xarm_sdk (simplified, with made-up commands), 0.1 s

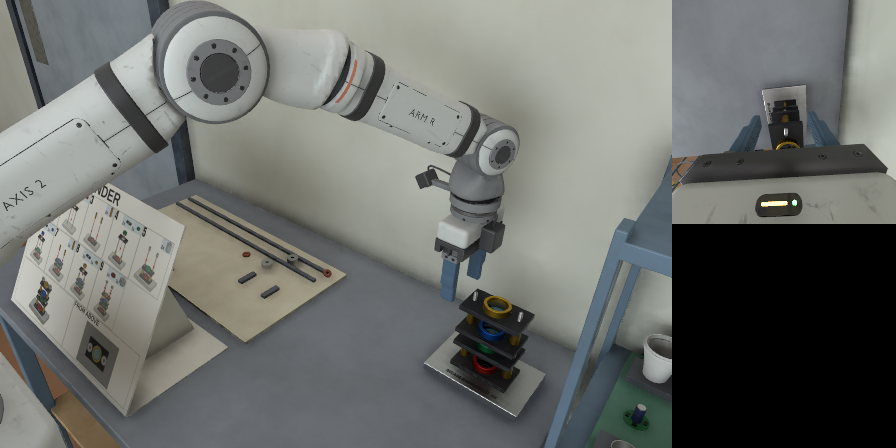R 694 -291 160, 0 0 -100, 100 -3 0, 66. Base. Camera 93 -557 629, 65 57 -51, 66 -75 0
arm.set_servo_cartesian([693.7, -290.7, 159.8, -179.9, -0.1, 88.2])
arm.set_gripper_position(514)
base.move(0.0, 0.0, 0.0)

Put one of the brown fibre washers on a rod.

arm.set_servo_cartesian([691.4, -234.9, 159.4, -179.9, -0.1, 83.7])
